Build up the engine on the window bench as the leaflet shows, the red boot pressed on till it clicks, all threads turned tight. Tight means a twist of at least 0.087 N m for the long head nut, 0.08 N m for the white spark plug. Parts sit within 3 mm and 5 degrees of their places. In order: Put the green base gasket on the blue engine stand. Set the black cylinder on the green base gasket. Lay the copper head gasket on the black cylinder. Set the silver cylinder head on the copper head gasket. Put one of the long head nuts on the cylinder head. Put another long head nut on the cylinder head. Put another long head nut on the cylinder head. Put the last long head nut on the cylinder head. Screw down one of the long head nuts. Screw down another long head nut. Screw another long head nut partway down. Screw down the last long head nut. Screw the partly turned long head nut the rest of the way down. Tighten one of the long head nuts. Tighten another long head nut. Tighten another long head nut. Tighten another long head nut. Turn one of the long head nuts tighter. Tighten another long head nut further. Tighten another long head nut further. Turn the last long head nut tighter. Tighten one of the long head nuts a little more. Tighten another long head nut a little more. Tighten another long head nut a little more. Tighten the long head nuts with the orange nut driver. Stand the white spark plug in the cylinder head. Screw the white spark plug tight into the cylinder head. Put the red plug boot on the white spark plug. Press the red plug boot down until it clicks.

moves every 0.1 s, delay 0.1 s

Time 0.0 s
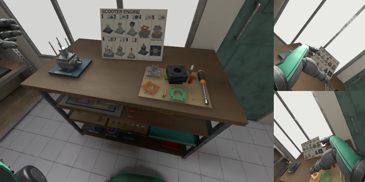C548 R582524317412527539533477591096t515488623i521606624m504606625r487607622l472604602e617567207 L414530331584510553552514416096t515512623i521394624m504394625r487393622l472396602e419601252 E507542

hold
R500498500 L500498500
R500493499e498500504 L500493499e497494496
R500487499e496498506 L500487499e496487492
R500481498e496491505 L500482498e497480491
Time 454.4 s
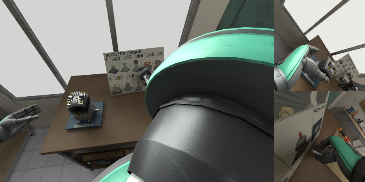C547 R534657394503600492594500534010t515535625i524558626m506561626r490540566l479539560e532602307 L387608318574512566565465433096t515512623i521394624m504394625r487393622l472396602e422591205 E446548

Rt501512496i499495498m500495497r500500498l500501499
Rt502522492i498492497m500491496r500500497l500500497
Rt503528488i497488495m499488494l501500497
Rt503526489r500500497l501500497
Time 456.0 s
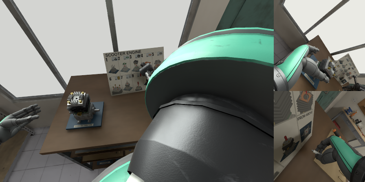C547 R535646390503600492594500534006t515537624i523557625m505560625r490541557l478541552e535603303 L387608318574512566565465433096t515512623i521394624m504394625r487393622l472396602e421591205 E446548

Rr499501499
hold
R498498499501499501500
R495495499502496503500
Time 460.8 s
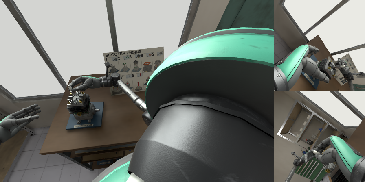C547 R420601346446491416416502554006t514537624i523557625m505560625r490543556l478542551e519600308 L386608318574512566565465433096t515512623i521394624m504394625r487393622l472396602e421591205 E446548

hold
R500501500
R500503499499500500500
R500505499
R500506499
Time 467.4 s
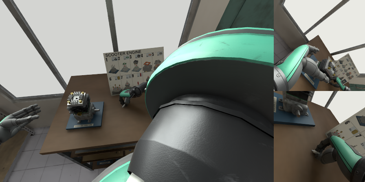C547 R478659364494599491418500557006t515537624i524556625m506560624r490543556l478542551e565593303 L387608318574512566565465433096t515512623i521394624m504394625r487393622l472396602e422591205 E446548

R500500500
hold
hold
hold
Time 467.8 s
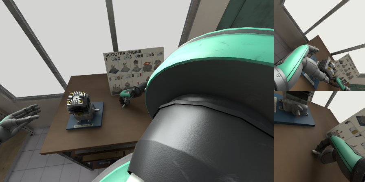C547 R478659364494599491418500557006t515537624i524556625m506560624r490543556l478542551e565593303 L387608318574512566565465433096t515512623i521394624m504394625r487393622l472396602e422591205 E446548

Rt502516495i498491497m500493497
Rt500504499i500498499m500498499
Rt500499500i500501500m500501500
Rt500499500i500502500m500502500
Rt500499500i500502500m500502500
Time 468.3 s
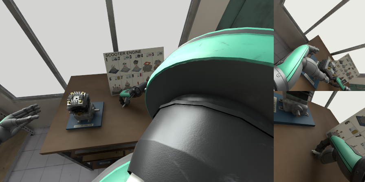C547 R478659364494599491418500557009t515535625i524557625m506561625r490543556l478542551e565593303 L387608318574512566565465433096t515512623i521394624m504394625r487393622l472396602e422591205 E446548

Rt500498500i500503500m500502500
Rt500492499i500508500m500507500r500499502l500499501
Rt500487500i500513500m500512501r500498505l501497503
Rt500486500i500514500m500514501r500499504l501498505
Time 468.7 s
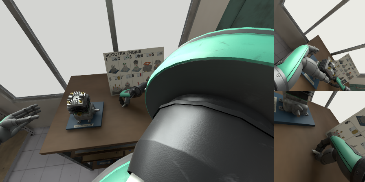C547 R478659364494599491418500557015t515532625i524561625m506564625r490543557l478541551e565593303 L387608318574512566565465433096t515512623i521394624m504394625r487393622l472396602e422591205 E446548

Rm500509500r500497504
Rm500506500r500498504l500500502
Rl500500502
Rm500499500
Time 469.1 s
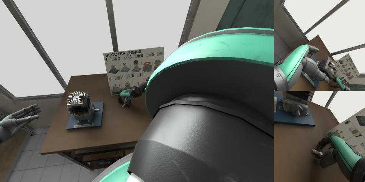C547 R478659364494599491418500557042t515519624i524575625m506577625r490540562l479539556e565593303 L387608318574512566565465433096t515512623i521394624m504394625r487393622l472396602e422591205 E446548

Rm500497500r500500502l501500502
hold
Rr500501502l500500502
R500499500l500500502
R500498500
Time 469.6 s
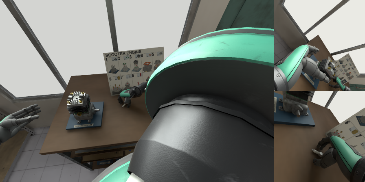C547 R478659364494599491418500557042t515518624i524575625m506575625r490540566l478539559e565593303 L387608318574512566565465433096t515512623i521394624m504394625r487393622l472396602e422591205 E446548

R500495500
R501491500
R501487500
R500485500
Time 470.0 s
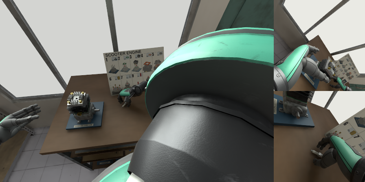C547 R478656364494599491418500557042t515518624i524575625m506575625r490540566l478539560e566593303 L387608318574512566565465433096t515512623i521394624m504394625r487393622l472396602e422591205 E446548

R500486500
R500490500
R500494500
hold
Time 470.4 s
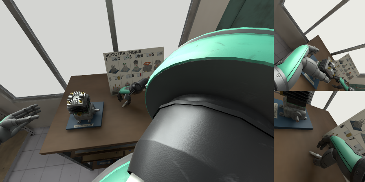C547 R478651364494599491418500557042t515518624i524575625m506575625r490540566l478539560e567592304 L387608318574512566565465433096t515512623i521394624m504394625r487393622l472396602e422591205 E446548

R500499500
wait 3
Rt500496501i499506501m500494497
Rt500486501i496517501m499482485
Rt500476500i493525500m499471466
Rt500474498i494524498m500475459
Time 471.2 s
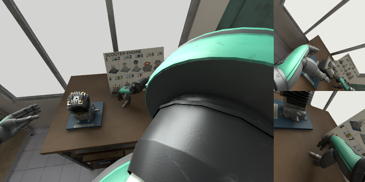C547 R478650364494599491418500557046t515514625i523582627m506568621r490540566l478539560e567591304 L387608318574512566565465433096t515512623i521394624m504394625r487393622l472396602e422591205 E446548

Ri494514497m501487469
Ri497506498m501497486
Rm500499494
Rm500500495
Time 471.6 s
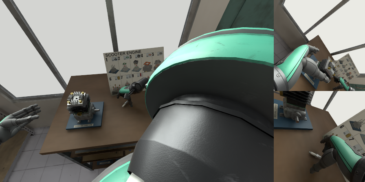C547 R478650364494599491418500557070t515489623i515605624m506543580r490540566l478539560e567591304 L387608318574512566565465433096t515512623i521394624m504394625r487393622l472396602e422591205 E446548

Rt500508501i500496501
R500499500502500499500t500514502i500491502
R500499500503499498500t500515501i500489501
R499500499505499496500t500512500i500487500
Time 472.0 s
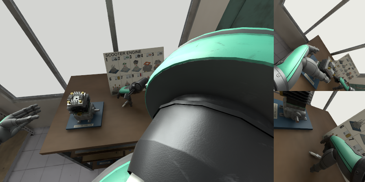C547 R478650364494600492418500557062t515495624i515601625m506543575r490540566l478539560e567592304 L387608318574512566565465433096t515512623i521394624m504394625r487393622l472396602e422591205 E446548

R499501499508500494500t500510500i500488500
R499502498510500493500t500511500i500488500
R499502498511500492500t500514500i500487500
R499502498513500491500i500488500
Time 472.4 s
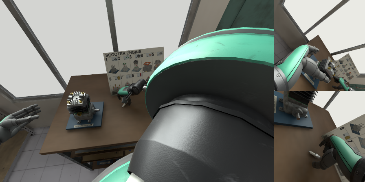C547 R478651364502600503417500556040t515510625i515586625m506543575r490540566l478539560e566593302 L387608318574512566565465433096t515512623i521394624m504394625r487393622l472396602e422591205 E446548

R499502498514500491500t500499500i500499500
R498502498515499490500t500506499i500492499m500500498r500500499l500500499
R498502499515499489500t500500499i500497500m500500499r500500499l501500500
R499503499515500489500t500504500i500495500r501500500
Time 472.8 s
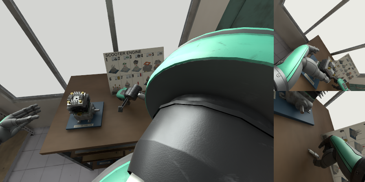C547 R478652364515596523417500555028t515517625i515577625m506543574r490540566l478539560e563596297 L387608318574512566565465433096t515512623i521394624m504394625r487393622l472396602e422591205 E446548

R499503498515500490500t500503500i500497500r501500500
R499504498515499490500t501513498i501487498m500500498r500500498l500500498
R500504499515499490500t500501500i500499500m500500501r499500500l499500500
R500503499513500491500l500500501
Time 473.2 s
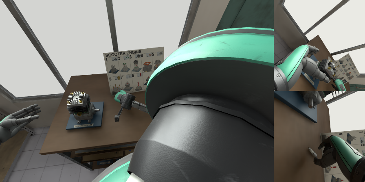C547 R478653364529585544416500555017t515524624i516569625m506543573r491540566l479539559e559600292 L387608318574512566565465433096t515512623i521394624m504394625r487393622l472396602e422591205 E446548

R499502499512500492500i499506501l500500501
R499502499510500493500
R499502499508500495500
R500502500505499496500
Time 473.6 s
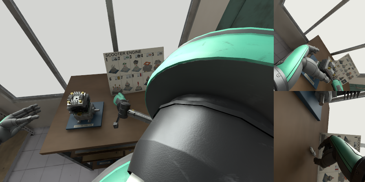C547 R478653365538572558416500555020t515522624i515571625m506543574r490540566l478539560e555602288 L387608318574512566565465433096t515512623i521394624m504394625r487393622l472396602e422591205 E446548

R500501500503499497500
R500500500502500499500
hold
hold
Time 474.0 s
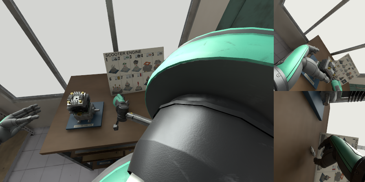C547 R478653365540567563416500554020t515522624i515571625m506543574r490540566l478539559e554602287 L387608318574512566565465433096t515512623i521394624m504394625r487393622l472396602e422591205 E446548

R501501500
R501503500
R500504501
R499504501499500500500
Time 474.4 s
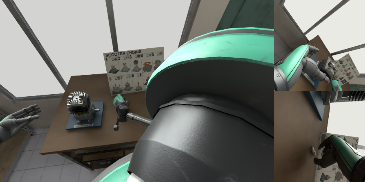C547 R478654365540567563416500554020t515522624i515571625m506543574r490540566l478539559e554602287 L387608318574512566565465433096t515512623i521394624m504394625r487393622l472396602e422591205 E446548

R500505501
R500505501
R500504500
R500503500
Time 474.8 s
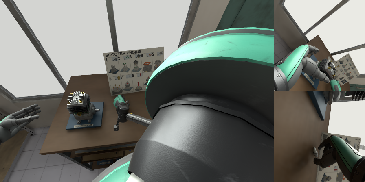C547 R478657365540567562416500554020t515522624i515571625m506543574r490540566l478539559e554603287 L387608318574512566565465433096t515512623i521394624m504394625r487393622l472396602e422591205 E446548

R500504500
R500504500
R500503500
R500503500
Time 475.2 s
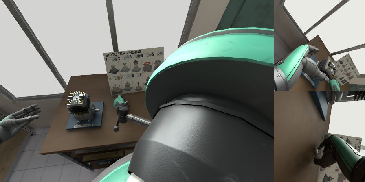C547 R478658365540567562416500554020t515522624i515571625m506543574r490540566l478539559e553603287 L387608318574512566565465433096t515512623i521394624m504394625r487393622l472396602e422591205 E446548

R500503500
R500503500
R500504500
R500500500t501501500
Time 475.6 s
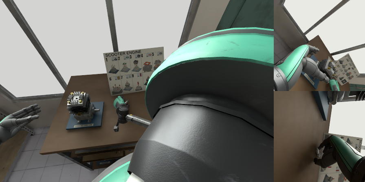C547 R478659365540567562416500554020t514522624i515571625m506543574r490540566l478539559e553603287 L387608318574512566565465433096t515512623i521394624m504394625r487393622l472396602e422591205 E446548

R501499500
Rt502501500
hold
hold
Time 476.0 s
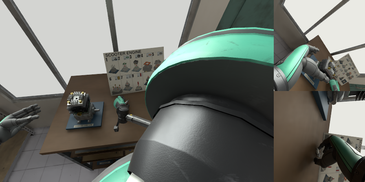C547 R478659365540567562416500554020t515522624i515571625m506543574r490540566l478539559e553603287 L387608318574512566565465433096t515512623i521394624m504394625r487393622l472396602e422591205 E446548

hold
R500500499t501503500i500497500
R500500498t501504500i500495500
hold
Rt501504500i500495500
Rt501504500i500495500
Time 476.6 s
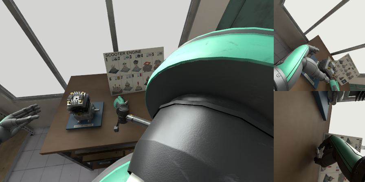C547 R478659365540567562416500554015t514525624i515568625m506543574r490540566l478539559e553603287 L387608318574512566565465433096t515512623i521394624m504394625r487393622l472396602e422591205 E446548

Ri500495500
Rt500504500i500495500
Rt500504500i500495500
Rt501504500i501494500
